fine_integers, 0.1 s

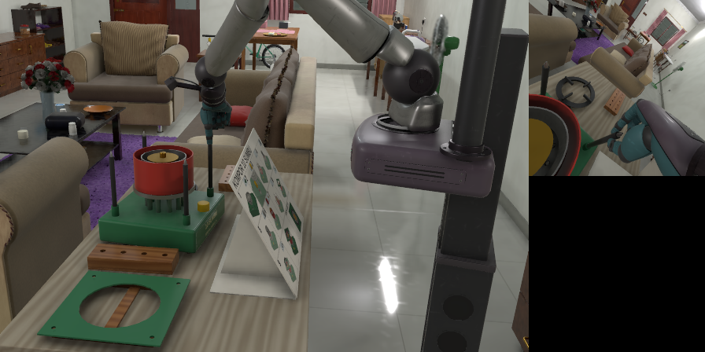R 574 -139 237, 1 -2 -100, 30 -95 3, 2, tips 15 33 124, 16 54 125, 7 45 63, -10 42 56, -22 42 51. Base. Camera -3 1185 666, 28 -89 -35, -95 -31 3
57391,-13914,23685,30812,4700,54,206,1503,3260,12398,1623,5421,12547,658,4511,6255,-970,4216,5602,-2211,4192,5093,0,0,0

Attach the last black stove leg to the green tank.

57620,-14171,22603,30972,4725,-12,0,1599,4456,12040,1815,4173,12074,657,4506,6234,-983,4156,5653,-2183,4198,5104,3,-2,0
